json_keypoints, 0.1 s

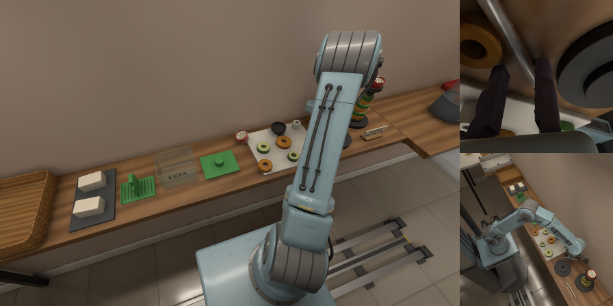R 459 -375 21, -5 5 -100, -71 -71 0, 26. Base. Camera 13 160 573, 60 -20 -78, -32 -95 0
{"arm": {"points": [464.7, -381.0, 141.2, 475.5, -359.0, 21.5, 443.0, -391.5, 21.4]}, "base": [0.0, 0.0, 0.000]}

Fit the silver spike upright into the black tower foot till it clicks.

{"arm": {"points": [465.5, -381.0, 135.1, 475.8, -358.1, 15.6, 443.3, -390.6, 15.4]}}
